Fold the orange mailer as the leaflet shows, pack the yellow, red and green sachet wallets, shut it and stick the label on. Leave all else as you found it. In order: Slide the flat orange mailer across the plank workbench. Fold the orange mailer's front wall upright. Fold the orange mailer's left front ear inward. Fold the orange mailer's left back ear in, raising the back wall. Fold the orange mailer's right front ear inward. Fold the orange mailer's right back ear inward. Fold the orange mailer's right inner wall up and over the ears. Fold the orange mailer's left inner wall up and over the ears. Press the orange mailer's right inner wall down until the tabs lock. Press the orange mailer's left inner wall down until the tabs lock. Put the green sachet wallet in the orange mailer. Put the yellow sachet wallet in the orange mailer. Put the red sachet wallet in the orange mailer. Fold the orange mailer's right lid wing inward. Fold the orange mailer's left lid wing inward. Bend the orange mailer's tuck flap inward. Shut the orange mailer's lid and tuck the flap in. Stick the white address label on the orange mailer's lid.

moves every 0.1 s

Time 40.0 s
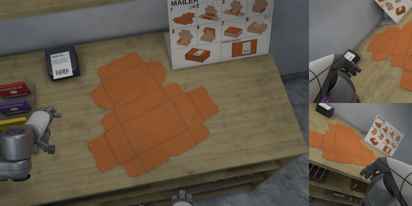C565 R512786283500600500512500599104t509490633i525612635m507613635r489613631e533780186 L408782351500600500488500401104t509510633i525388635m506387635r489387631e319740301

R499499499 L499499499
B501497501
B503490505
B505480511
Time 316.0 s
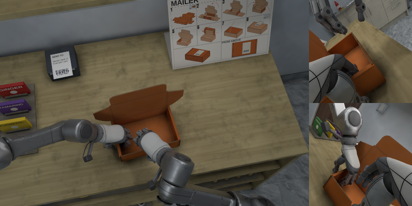C565 R489791340489598516438481576043t514521634i525580636m506582635r489581631e578793285 L461820351500600500404500472028t515471634i525427636m506427635r489427631e379724302

R532487523498482499500t500503500i500496500m500496500r500496500
R536488525498483499500t500499500m500499500r500497500
R541489528498484499500t500508499i499494499m500498500
R545492528498487498500t500501500i500500499
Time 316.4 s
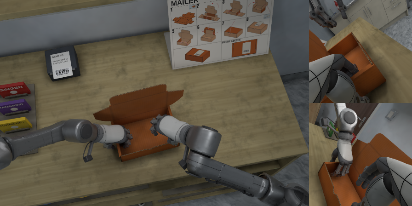C565 R502787349488599511423484561038t514523634i525576636m506579635r489578631e599775290 L461820351500600500404500472028t515471634i525427636m506427635r489427631e378724302

R547493527498490497500t500502500i500499500
R547495527498492497500i500503500
R546495527498492497500
R546496526498492496500i500501500e516469503
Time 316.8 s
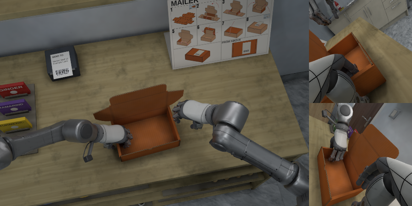C565 R525785362492600506413490549036t514524634i525577635m506577635r489578631e613757290 L461820351500600500404500472028t515471634i525427636m506427635r489427631e378724302

R546496526498492496500e511474504
R546496526498492496500e507476507
R546495526498492496500e503479510
R546495525498492496500e499484512
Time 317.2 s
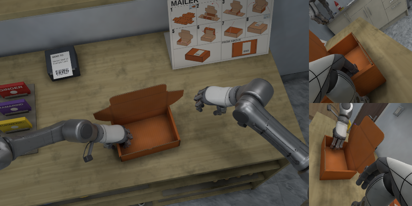C565 R544784373497600502408496538036t514525634i525577635m506577635r489578631e617747292 L461820351500600500404500472028t515471634i525427636m506427635r489427631e378724302

R543495523498493496500
R527497514498495497500
R509498504
hold
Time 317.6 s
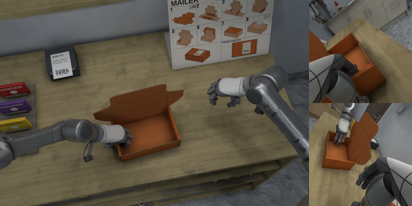C565 R554783379499600500405499532036t514525634i525577635m506577635r489578631e617743295 L461820351500600500404499472028t515471634i525427636m506427635r489427631e378724302

hold
hold
hold
hold
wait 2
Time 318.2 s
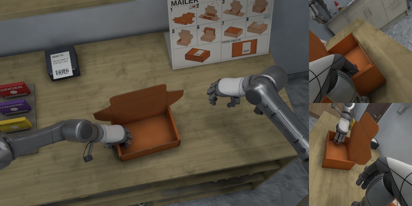C565 R554783379500600500405500533036t514525634i525577635m506577635r489578631e617743295 L461820351500600500404500472028t515471634i525427636m506427635r489427631e378724302

L499486499t499503500i500497500m500497500r500496500
L499472499t499504500i500496500m500495500r500495500
R499498499 L500458499m500496500
L498451497
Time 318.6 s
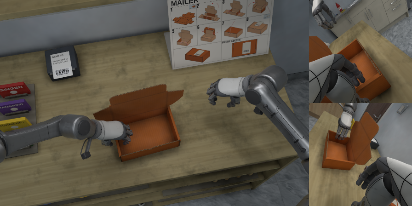C565 R554783379500600500405500533036t514525634i525577635m506577635r489578631e617743295 L461810351500600500404500472035t514475634i525424636m506423635r489423631e377715303

L489450493500498500500
R499499498 L478455488500495499500
L466464483500493499500
L458472479499491500500
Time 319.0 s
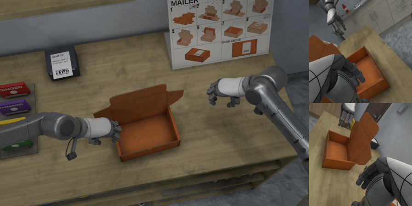C565 R554783379500600500405500533036t514525634i525577635m506577635r489578631e617743295 L450790346500600501406501465036t514475634i525423636m506423635r489422631e368698296

L455476477499490500500
L454477476499490500500
L454477476499490500500
L457478478499490500500
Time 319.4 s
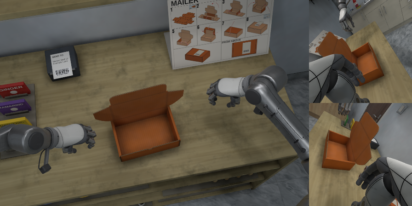C565 R554783379500600500405500533036t514525634i525577635m506577635r489578631e617743295 L432781337500600501413501451036t514475634i525423636m506423635r489422631e355686280

L472486485
hold
hold
hold
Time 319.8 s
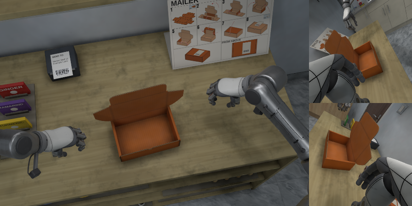C565 R554783379500600500405500533036t514525634i525577635m506577635r489578631e617743295 L427778334500600500414501448036t514475634i525423636m506423635r489422631e351683273

hold
L502498500501499499500
L508494506503498496500
L517488515507497491500
